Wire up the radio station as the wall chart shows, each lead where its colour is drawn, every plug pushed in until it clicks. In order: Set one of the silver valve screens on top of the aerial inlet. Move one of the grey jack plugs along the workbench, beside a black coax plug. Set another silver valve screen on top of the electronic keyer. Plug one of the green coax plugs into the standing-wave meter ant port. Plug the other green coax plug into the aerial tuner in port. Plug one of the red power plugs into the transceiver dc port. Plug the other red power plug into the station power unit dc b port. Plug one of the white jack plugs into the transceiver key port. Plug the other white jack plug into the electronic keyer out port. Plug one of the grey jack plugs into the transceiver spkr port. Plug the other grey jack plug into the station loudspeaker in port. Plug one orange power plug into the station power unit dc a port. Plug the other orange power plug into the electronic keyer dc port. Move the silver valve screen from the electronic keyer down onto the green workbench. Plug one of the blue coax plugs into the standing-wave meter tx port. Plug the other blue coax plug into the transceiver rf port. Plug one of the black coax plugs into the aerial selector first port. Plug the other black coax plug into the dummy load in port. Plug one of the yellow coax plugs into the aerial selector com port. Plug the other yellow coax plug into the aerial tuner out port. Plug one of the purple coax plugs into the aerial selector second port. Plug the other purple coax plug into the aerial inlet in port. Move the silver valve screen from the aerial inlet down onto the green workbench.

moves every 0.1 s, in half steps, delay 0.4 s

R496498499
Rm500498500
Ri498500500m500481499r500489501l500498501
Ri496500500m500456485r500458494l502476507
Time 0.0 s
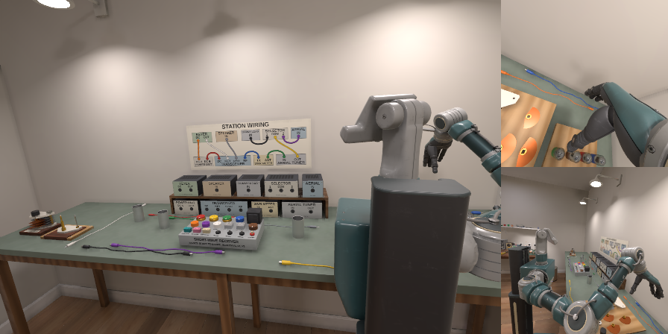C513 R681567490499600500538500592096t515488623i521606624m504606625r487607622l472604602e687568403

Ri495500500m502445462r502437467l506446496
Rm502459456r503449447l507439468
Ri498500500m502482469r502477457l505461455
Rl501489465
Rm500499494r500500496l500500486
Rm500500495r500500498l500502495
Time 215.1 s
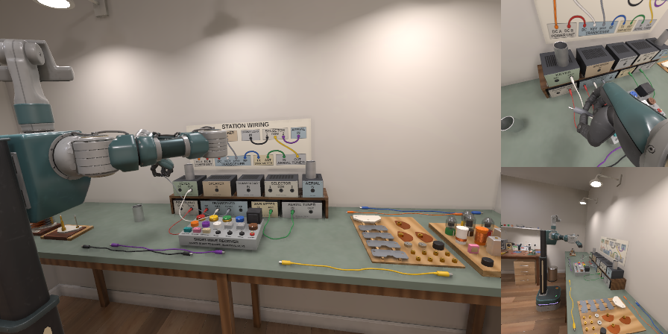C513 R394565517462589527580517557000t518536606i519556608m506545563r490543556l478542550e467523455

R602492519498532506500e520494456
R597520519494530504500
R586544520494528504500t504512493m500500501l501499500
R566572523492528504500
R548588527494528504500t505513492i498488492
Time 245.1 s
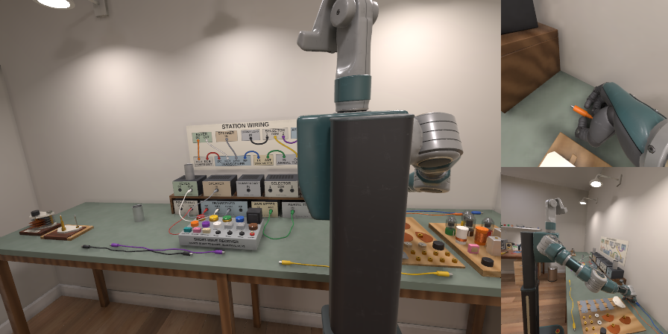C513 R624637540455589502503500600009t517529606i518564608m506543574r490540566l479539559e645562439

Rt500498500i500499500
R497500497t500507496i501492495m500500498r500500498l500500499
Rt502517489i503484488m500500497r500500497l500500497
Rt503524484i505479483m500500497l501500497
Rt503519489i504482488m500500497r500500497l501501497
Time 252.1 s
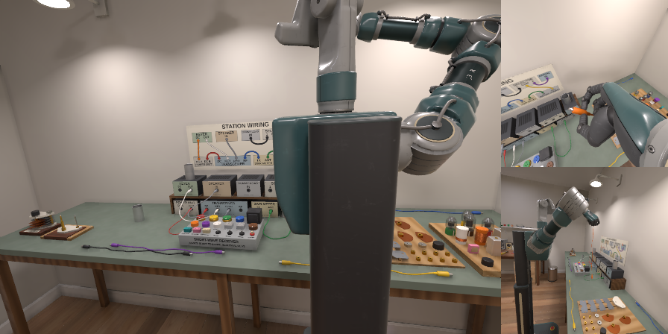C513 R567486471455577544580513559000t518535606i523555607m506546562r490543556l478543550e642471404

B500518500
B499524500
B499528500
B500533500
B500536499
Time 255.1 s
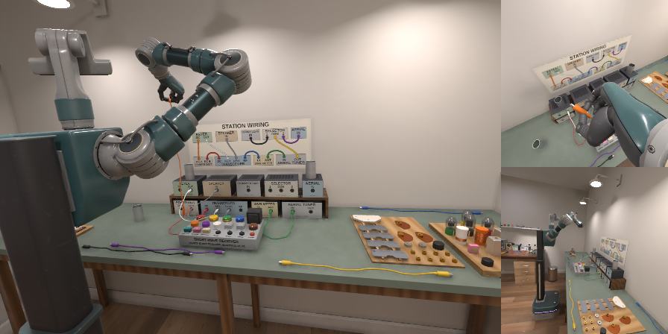C513 R414486504454577544580514558000t520535606i519556607m506546562r490543556l478542550e490472433

B501567500
B501564500
B501561500
B500558499
B500555499
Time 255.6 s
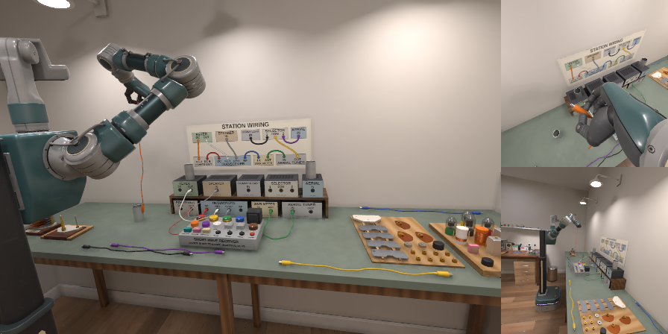C513 R378486511454577544580514558000t520535606i519556607m506546562r490543556l478542550e453472440

B500551500
B501547500
B501543500
B501539499
B500535500
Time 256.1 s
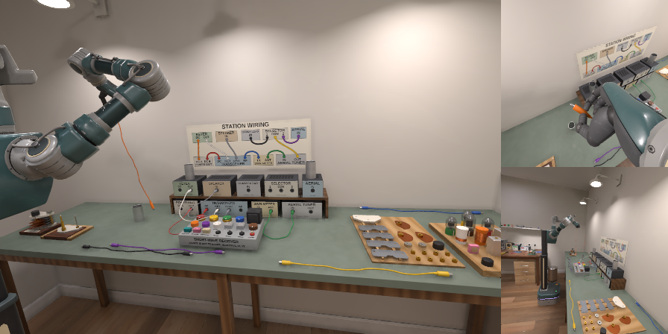C513 R349486518454577544580514558000t520535606i519556607m506546562r490543556l478542550e423472446

B500531500
B500526500
B500521500
B500516500
Rt499510495i502489493 B500512500
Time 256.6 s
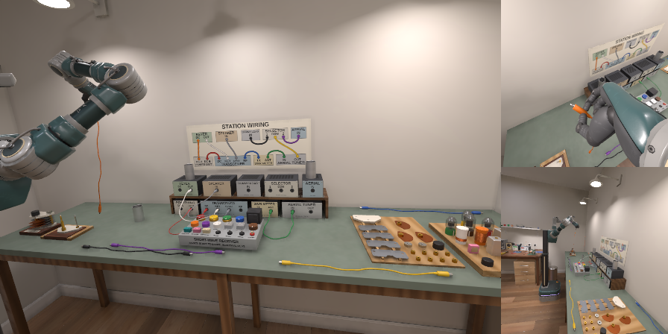C513 R329487522454577544580514558000t520535606i519556607m506546562r490543556l478542550e402472451

B500507500
hold
hold
Rt503511494
hold
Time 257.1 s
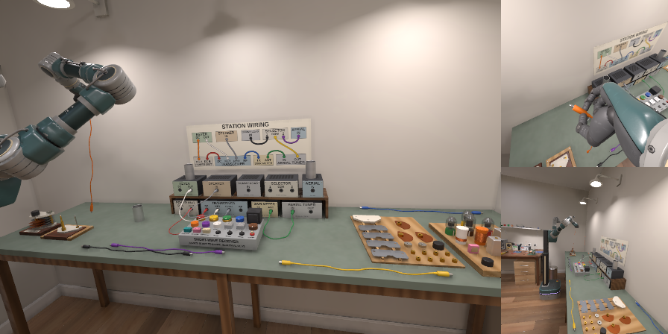C513 R320486524454577544580514558000t519535606i521556608m506546562r490543556l478542550e392472453

hold
hold
hold
hold
hold
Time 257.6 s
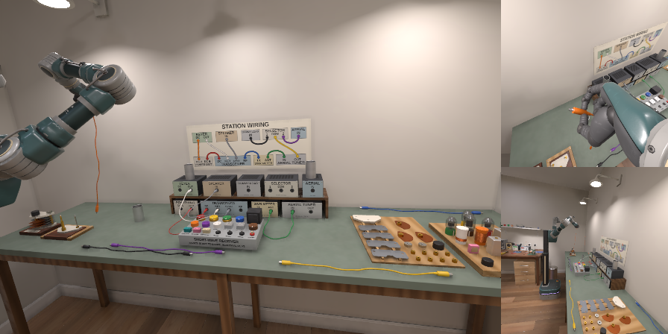C513 R320486524454577544580514558000t517535606i523555607m506546562r490543556l478542550e391472453

hold
Rt504511495i498489493
hold
R498500499
R504514508500502500500t503511494i502490494
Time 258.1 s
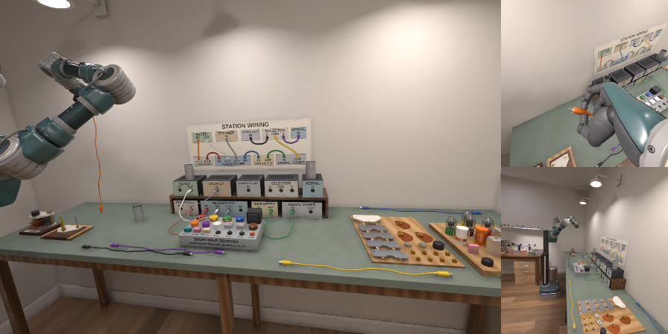C513 R320486524454577544580514558000t517535606i523555607m506546562r490543556l478542550e391472453

R510530519500506500500
R520552533499512502500
R527566539501514503500i497488492
R534580542499516502500
R538586541497516501500e519536513
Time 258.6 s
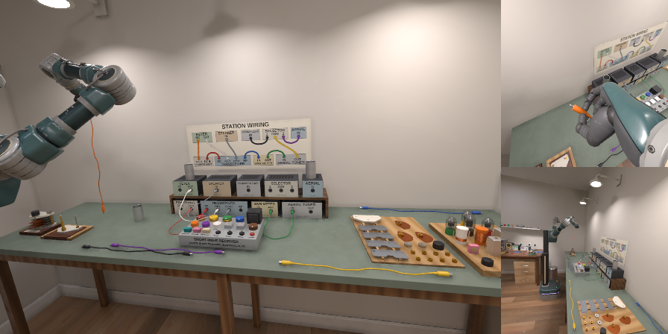C513 R320488525455577545581514557001t520535606i522555608m506546562r490543556l478542550e391472454

R541590540496516501500i500489493e517536512
R540592536494516500500t502512494e514536514
R542594530492516499500t502513493e514538514
R544594524491516497500t501511495i502491494e512538515
R546596520489516496500e512538515
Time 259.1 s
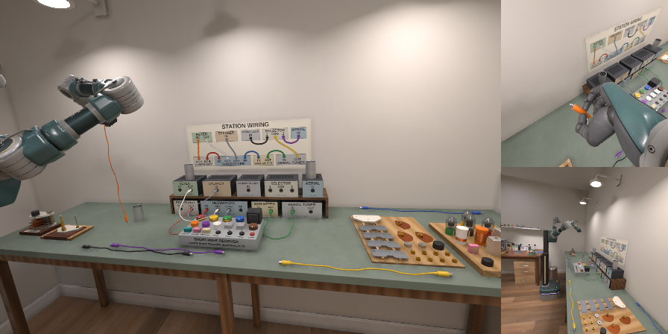C513 R329507536459577549587517546001t520535606i520555608m506546562r490543556l478542550e395480458

R547596517486516497500e511538512
R548596513486516497500e511538510
R550596509485514499500e513538507
R549594507485514499500
R550594503487516500500
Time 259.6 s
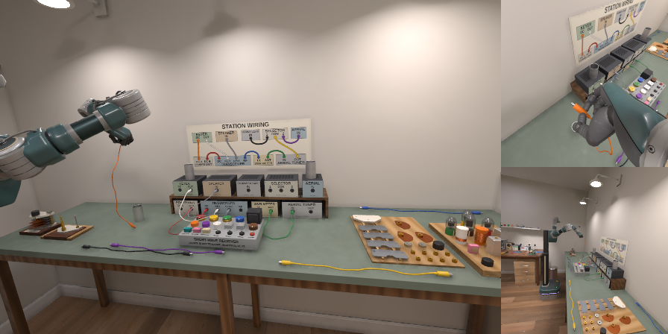C513 R341532543467582547593519532000t521535606i519556607m506546562r490543556l478542550e398489461

R549596498490516499500
R550596496494516500500e513540498
R549596494496516501500
R549596492497516501500
R550596490499518502500t499511495i502490494
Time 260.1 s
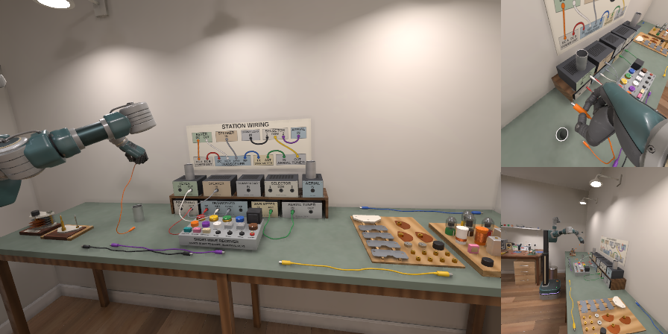C513 R355557545474587541596521517000t521535606i519556608m506546562r490543556l478542550e401499464

R550596490501518503500e514540490
R550594490501518503500
R551594488499518502500t501512494i503489493
R551596488499516502500t501512493i503488492
R549596492499516502500t500511494i502490493
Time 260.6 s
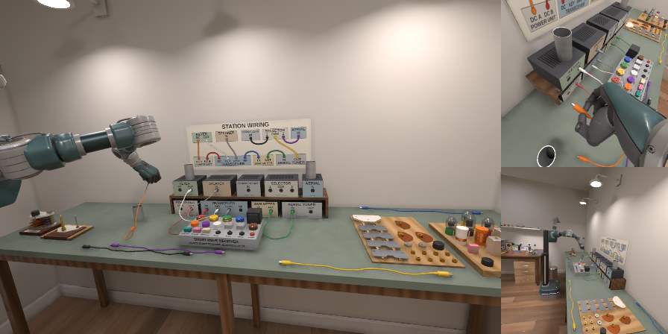C513 R368582544478588541597523502000t520535606i519556608m506546562r490543556l478542550e404510463

R548594496501518503500i503489493
R546594501501518503500t501514492i503486491
R542586508501516503500t502517490i504484488
R536576517499514502500t502520488i505482486m500499501
R526556522500510500500t502522486i505480484
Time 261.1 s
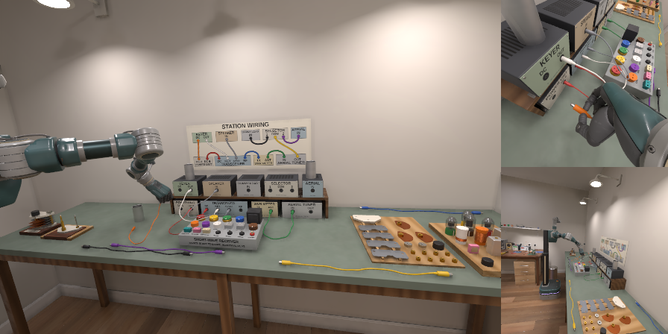C513 R382607542483588544596525487000t520535606i519556608m506546562r490543556l478542550e406522462

R515542522500506500500t502524484i505478482
R507520517t502523485i505479483
Rt501519488i504482486m500501499r499501499l500501500
R498498499t500514492i503485490m500501498l500501499
Rt500510495i502489493
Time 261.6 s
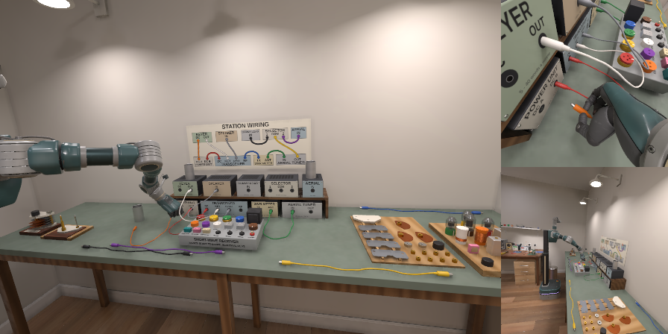C513 R392627546486588546593527476000t520536606i519556607m506545563r490543556l478542550e403533466

Rt500509495
Rm500500501l501500501
hold
R498496499
hold
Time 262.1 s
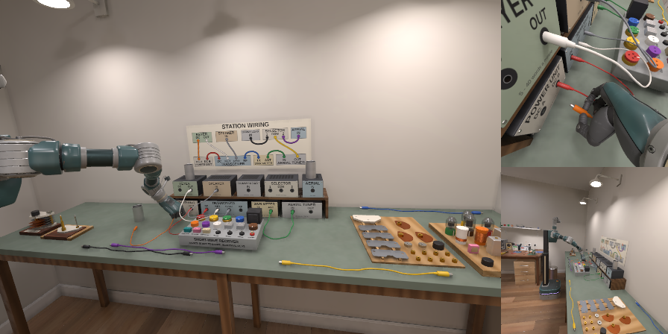C513 R393629548487588546593527475000t519536606i521556608m506546561r489544555l478543550e401535467

hold
R498498499
hold
Rt502511494r500499501l500499501
hold
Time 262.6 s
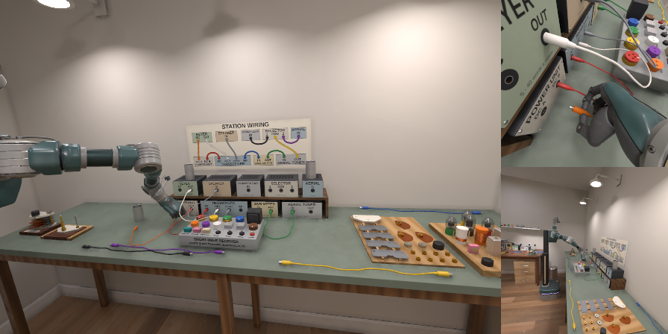C513 R393629548487588546593527475000t519535606i522555608m506546562r489544555l478543550e401535467

hold
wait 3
R492502512495502502500
R486506529489504502500
R480506539486504504500
R482506540486504504500
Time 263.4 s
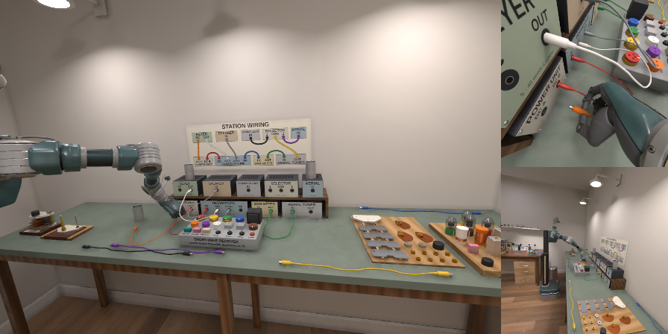C513 R393629548487588546593527475000t519535606i522555608m506546562r489543556l478542551e401535468

R486504533490502503500
R491502525t503511494i499489492
R497500516
R500498511
R501498509
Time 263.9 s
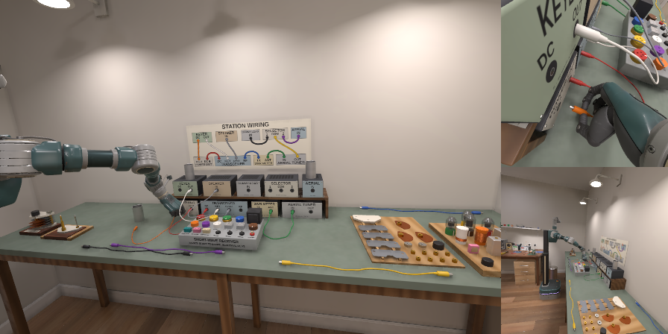C513 R389631556485591538591527470000t519535606i522555608m506546562r489543556l478542551e394538475

R499496508t501511495i501490494
R498494506
R498492506
Rt502514493i503488492
R499494504500500500500t502516491i503485490
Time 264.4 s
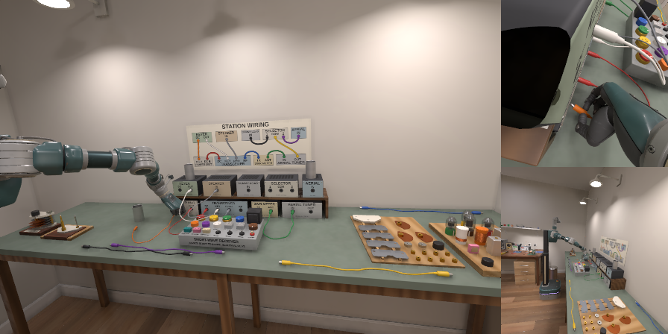C513 R389631560485592537591527470001t520535606i519555607m506546562r489543556l478542551e390540479

Rt502518489i504483488
R499496504t503521487i505481486
R499496502t503524484i506478482
R496496492503496499500
R495496483504490499500t503525484i506477482e517488489
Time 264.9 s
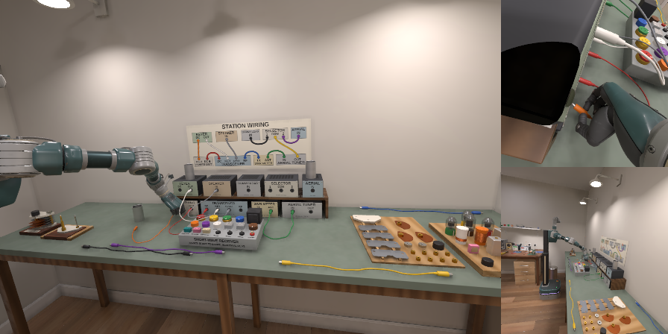C513 R389631560485592536591527469000t520535606i519556607m506546562r489543556l478542551e389540480

R495500477505480498500t502523485i506478483
R495500477507474498500t501519489i504481487m500500499r500501499l500501499
R497502480505476498500t500515492i503484490r500501498l500501498
R496500486504482499500t500511495i503488493
R496500494502488501500t500511494l501500500
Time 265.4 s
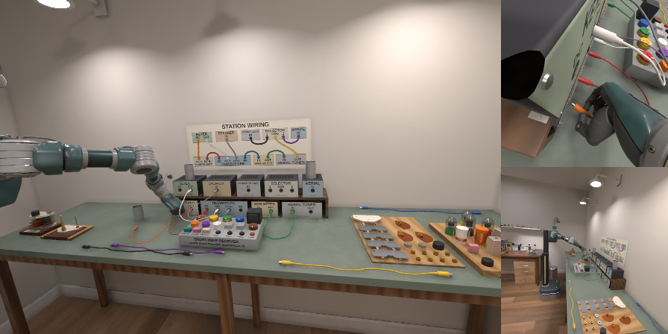C513 R389631559483591537593527474000t521536606i519556608m506546562r489543556l478542551e391538478

Rm500500501r500500501
hold
R499498497
hold
hold
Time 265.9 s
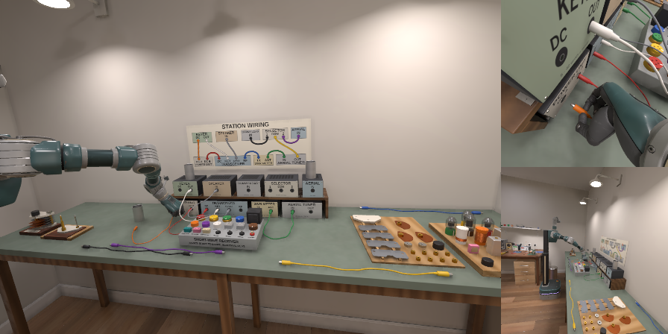C513 R388631556478590538596528491000t520536606i518556608m506546561r490544554l477543550e396537473

R499498497
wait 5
R502496507501500498500
R505494517501498498500
R504494518
R502496513
R499498508
R500498506
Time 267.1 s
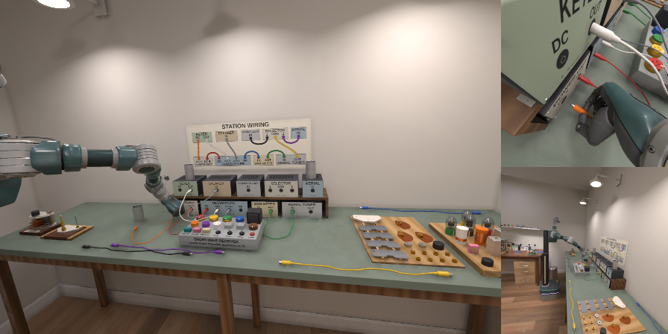C513 R389631556478590538596527491000t520536606i519556608m506546562r490544556l478542550e396537473

R498496506
R496494505t499511494i503487492
R496494505
Rt499513493i503486491l501499501
Rt501515491i504483488
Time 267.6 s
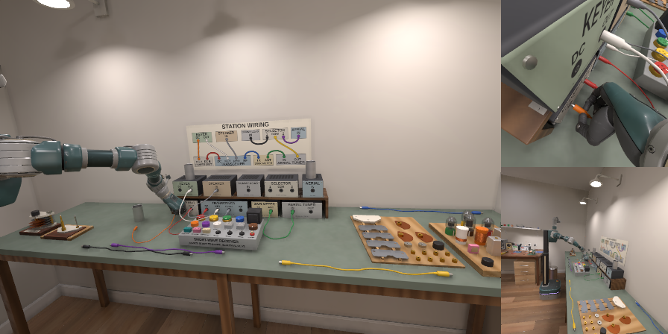C513 R390630560478590537596527491000t520536606i519556608m506546562r490544556l478542550e395537475

Rt501518489i504481486
Rt502522485i506477481
R496494501503508499500t502525482i506475478
R495490502503516499500t503526481i507474477
R496490505
R497490509
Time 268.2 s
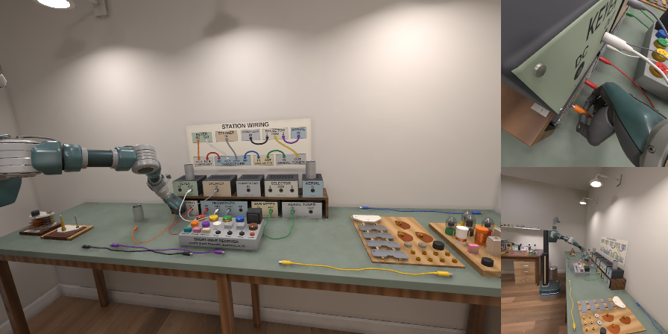C513 R390630560478590537596527491000t519536606i519556608m506546562r490544556l478542551e394537475

R498490512
R497490514
R496490518502500501500
R496490518
R495490515
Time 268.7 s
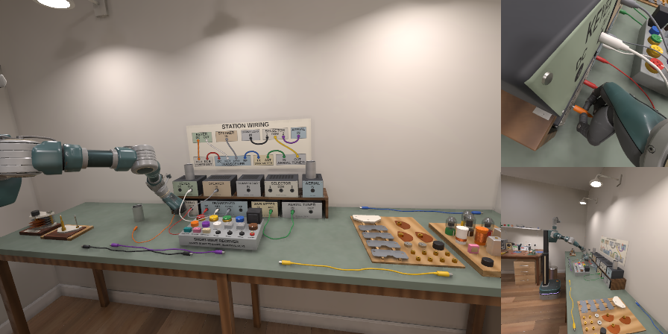C513 R390630561481590539595527484000t519537606i518557609m506546562r490544556l478542551e393538477

hold
hold
R498492506t502520487i505478483e499492504
R502494501t501507496i502491495
R502496501t500499500i500501500
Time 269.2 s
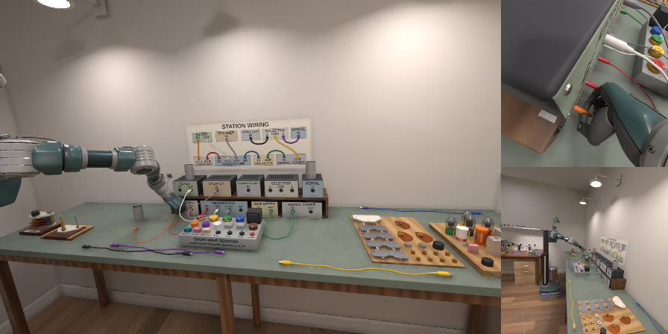C513 R390630562481590539595527484000t518537606i518557609m506546562r490544556l478542551e392539478

Rt500499500
Rt500498500i499502500
Rt501498500i500502500
Rt500494500i499506499m500499502r500499501l500499501
Rt500493502i499508499m500498506r500500503l501497503
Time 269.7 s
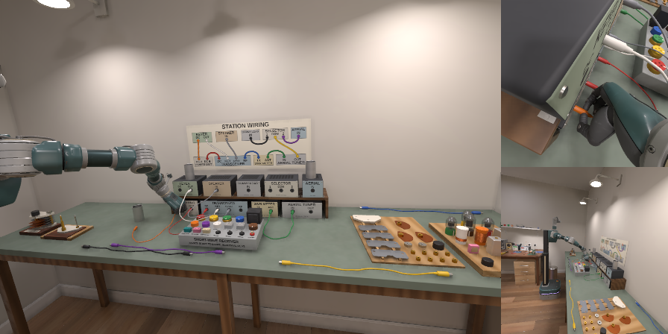C513 R390630562481590539595527484000t518536606i519557609m506546562r490544556l478542551e392537478

Rt499495500i499505499m500498507r500499504l500498505
Rm500499507r500496505
R499498496i500499500m500500506r500498506l500500502
Rr500500503l501500502
Rm500500503r500501503
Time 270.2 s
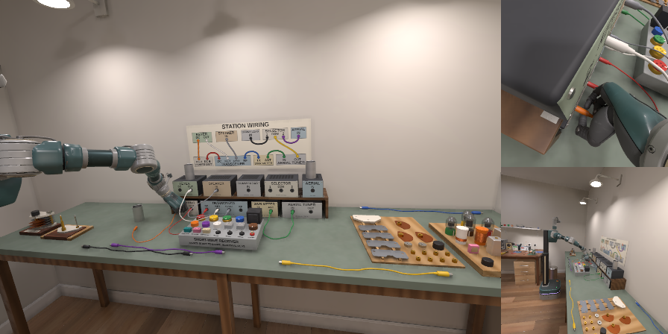C513 R390629563481590539595527485009t518530607i517564608m506544564r490543557l478540552e392537478

Rr500500502l501500502
Rl500500502
hold
R492488487501500498500i500501499l500500502
R480472467501496496500
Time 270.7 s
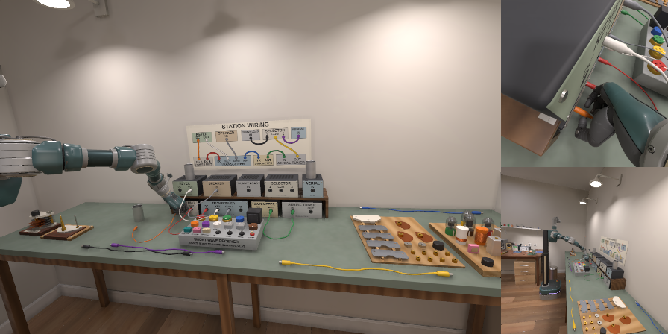C513 R390629563481590539595527484011t518528606i517565608m506543574r490541564l479539557e392537477

R463466449503492492500
R443474433502486488500
R429486426503484486500
R422492426503482486500e517514476
R422498426505482487500e517534470
R420500425505482487500e513550469
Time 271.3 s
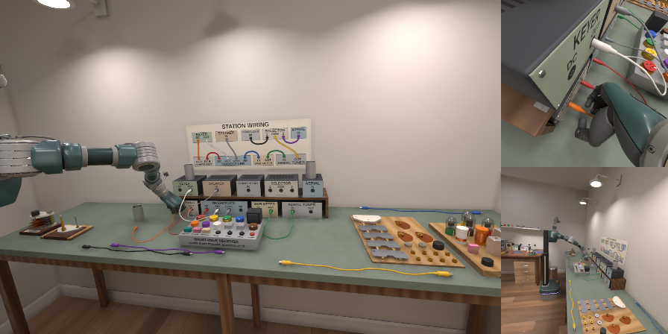C513 R387625557482590540596525487011t518528606i517566607m506543574r490541566l478539560e396534474

R420498425505482487500e507562468
R420498427505482487500e501570468
R423500428507482487500e495568473
R428500432506484489500e493558478
R438500442505486491500e488550485
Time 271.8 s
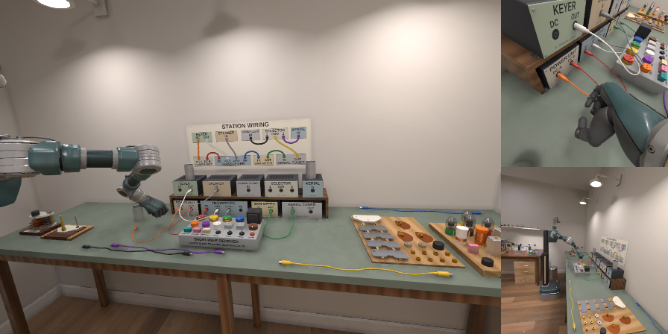C513 R369623538487590541599513503011t518528606i517566607m506543574r490541566l478539560e401538467

R450500455505488493500e489538490
R468500472504492495500
R484500486
hold
hold
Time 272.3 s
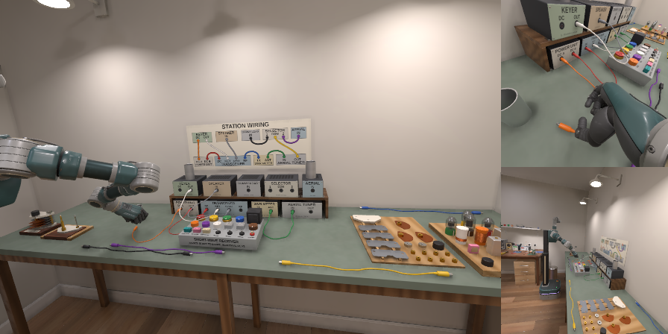C513 R351622521490590543598502518011t518528606i517566607m506543574r490541566l478539560e400554461

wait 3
R497500501
hold
R496500501
hold
hold
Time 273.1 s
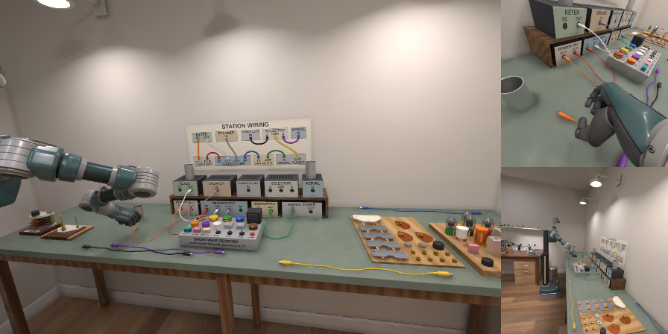C513 R347622518490589544598500521011t518528606i517566607m506543574r490541566l478539560e398557461

R495512513501504498500
R493528527501506498500e477526511
R490540535498508499500e469540508
R491544533500510500500e470540506
R493542525e474536501
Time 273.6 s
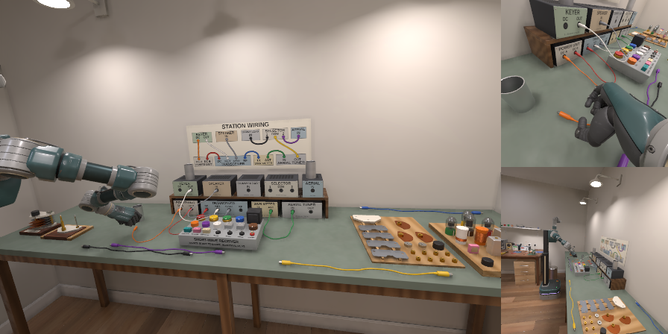C513 R347622518490589544598500521011t518528606i517566607m506543574r490541566l478539560e398557461

R494538517e479536493
R497530508500500500500e486526491
R497522503
R497510501
hold
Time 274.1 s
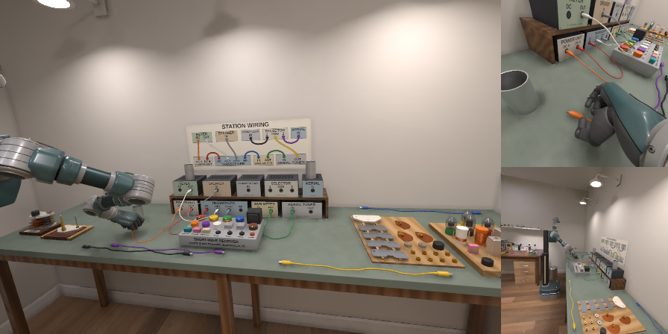C513 R345632526494589545599500515011t518528606i517566607m506543574r490541566l478539560e391565463

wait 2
R498500499
hold
R498502499
R499502497t500499500
R499502497t500504501i501496501
Rt500504501
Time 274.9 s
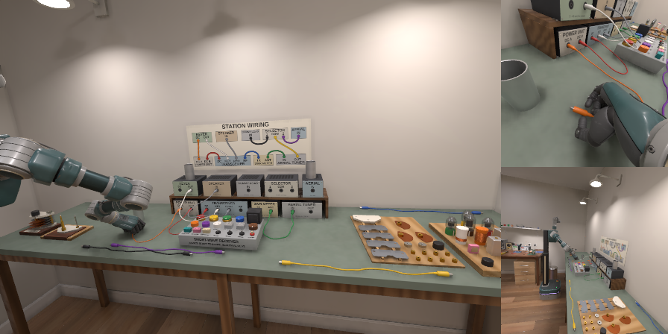C513 R345637527494589545599500515011t518528606i517566607m506543574r490541566l478539560e389569462

Ri500495500
Rt499502500i500495500
Rt499502500i500495500
Ri501495500
Rt499502500i500495500
Rt499499500i500499500
Rt501509495i502491494m500500498r500500499l501500498
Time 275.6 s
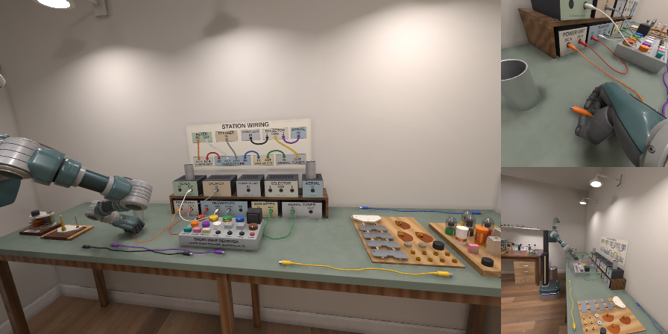C513 R345637527493589545599500515005t518532606i518561608m506543574r490540566l478539560e389569462

Rt502519489i504483488m500500497r500500497l501500497
Rt503525484i505478483m500500497
Rt502520488i504482487m500500497r500500497l501500497
Rt502517491i504484490m500500497r500500497
R498502499t501512494i503487493m500500497l501501498
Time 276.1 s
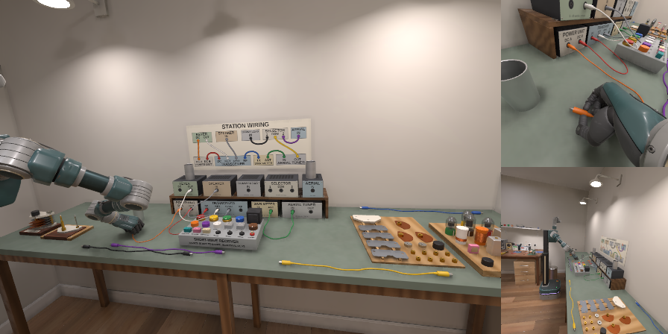C513 R345637527494589545599500515000t518534605i519556607m506543573r490540565l479539559e389569462

Ri503488493m500500497r500500497l500500498
Rt501515492i503485491m500500497l500500498
Rt502517490i504483489m500500497r500501497l500500498
Rt502520488i504481487m500500497l500501498
Rt503522486i505479485r500501498
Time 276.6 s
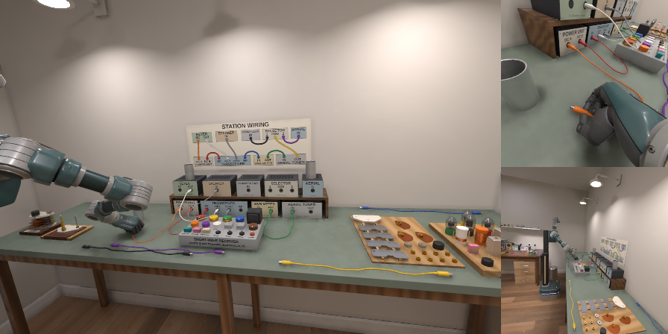C513 R345637527494589545599500515000t518536605i519556607m507543569r490540561l479539555e389569462

Rt503524484i505477483m500501498r500501498l500501499
Rl500501499
Rm500501499r499501499
Rr499502499l500501499
hold
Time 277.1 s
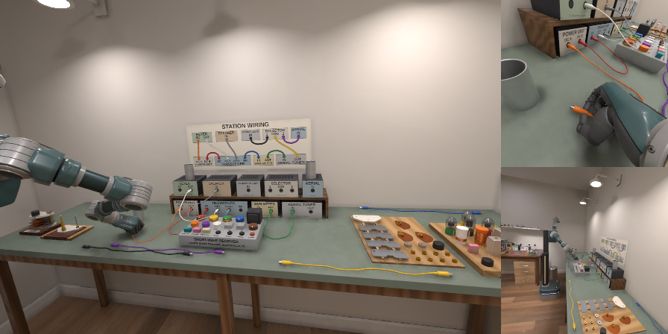C513 R345637527494589545599500515000t518536605i519556607m507544564r490541557l479540552e389569462

R498498499
R500486500
R503466503500502500500
R513444511499506502500t502520487i504481486m500501499
R526432522498512506500t501516490i503484489m500501498r500501498l500501499e522466504
R544430532497516508500t501511494i502488493e527458503
R557432541497518508500i502489493r500500499e527458501
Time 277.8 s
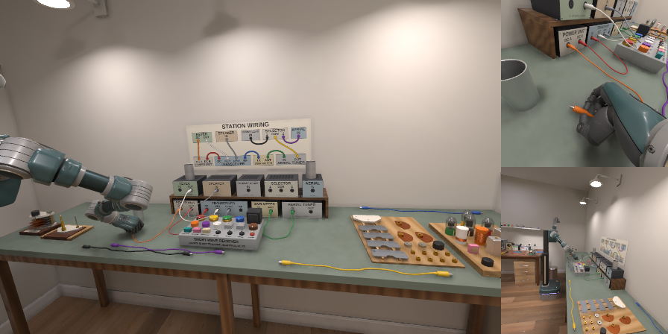C513 R345636527494589545599500515000t518536606i519556608m507545563r490543556l478542551e390568462

R566432540499518510500m500500501r500500501l501500501e529458495
R571430534499518510500
R575430522499518510500
R579434517499518510500
R581446522499520510500
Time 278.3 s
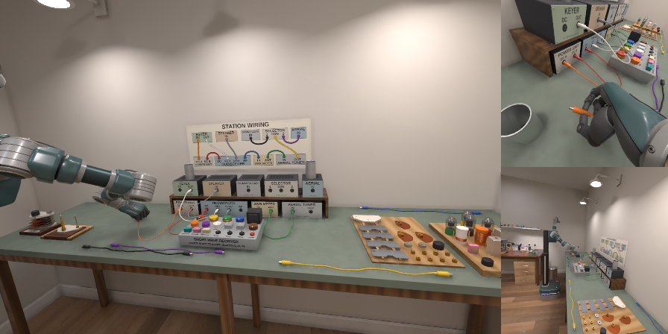C513 R354621534494590544600505504000t518535606i520556608m507546561r490544554l478543550e394561463

R583460536499520510500e517468493
R578476542501518509500
R569484544502516507500
R553496536500512506500t502514492i501487492r500499500l500499500
R536504530501508504500t503512493i501489493
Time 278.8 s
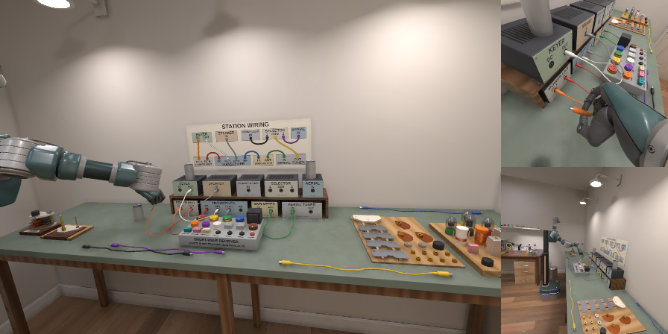C513 R374605541493590544598514488001t518535606i520556608m507546562r490544555l478543551e402551458

R520508516
hold
Rt501512494i502490494
R496498499
hold
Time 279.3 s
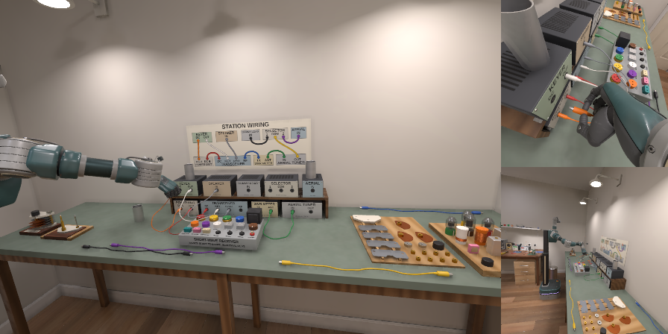C513 R391603552492589544595521475000t518535606i519555608m507546562r490543556l478542551e402548461

R499496508493496502500
R501492522484490503500
R503490529482488504500
R501492526486490504500
R502494518
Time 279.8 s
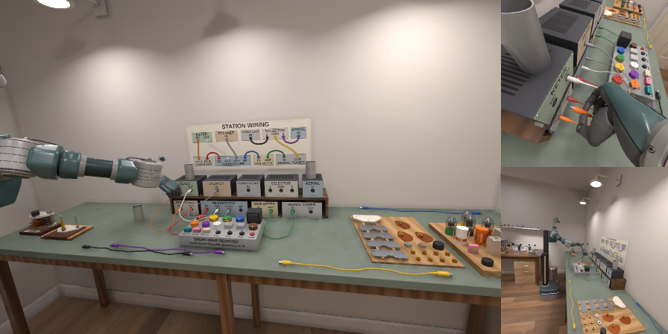C513 R391603552492589545595521475001t519535606i519556608m507546562r490543556l478542551e402549461

R500496511498498499500
R499498508
R500498506
R498498506
R497498508
